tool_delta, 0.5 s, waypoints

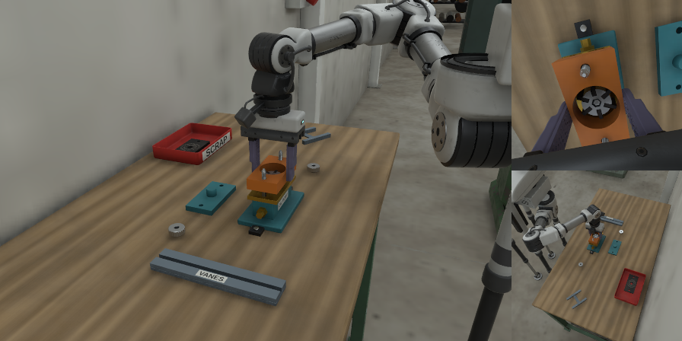R 26 348 719, 0 100 0, -92 0 38, 60. Base. Camera 1316, -1 43 90, 100 2 0

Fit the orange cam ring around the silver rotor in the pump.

R499500516500500500512 B500500500
